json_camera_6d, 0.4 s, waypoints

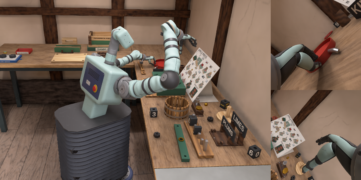R 297 -236 1464, 27 76 59, 83 -50 26, 81, tips 13 -10 103, 18 89 104, 3 90 105. L 175 -236 2365, 48 70 53, -83 56 3, 0, tips 13 -31 103, 17 -42 104, 2 -42 105. Base. Camera 1689, 3 -88 -47
{"right": {"position": [0.297, -0.236, 1.464], "rotation": [-0.491, -0.416, 0.765, 0.828, -0.497, 0.261], "gripper": 0.081, "thumb": [0.013, -0.010, 0.103], "index": [0.018, 0.089, 0.104], "middle": [0.003, 0.090, 0.105]}, "left": {"position": [0.175, -0.236, 2.365], "rotation": [0.277, 0.453, -0.847, -0.830, 0.556, 0.026], "gripper": 0.000, "thumb": [0.013, -0.031, 0.103], "index": [0.017, -0.042, 0.104], "middle": [0.002, -0.042, 0.105]}, "base": [0.000, 0.000, 0.000]}

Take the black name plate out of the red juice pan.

{"right": {"position": [0.297, -0.236, 1.464], "rotation": [-0.491, -0.416, 0.765, 0.827, -0.497, 0.261], "gripper": 0.081, "thumb": [0.013, -0.010, 0.103], "index": [0.018, 0.089, 0.104], "middle": [0.003, 0.090, 0.105]}, "left": {"position": [0.174, -0.278, 2.343], "rotation": [0.278, 0.447, -0.850, -0.661, 0.731, 0.168], "gripper": 0.000, "thumb": [0.016, -0.057, 0.090], "index": [0.016, -0.025, 0.095], "middle": [0.005, -0.029, 0.097]}, "base": [0.000, 0.000, 0.000]}
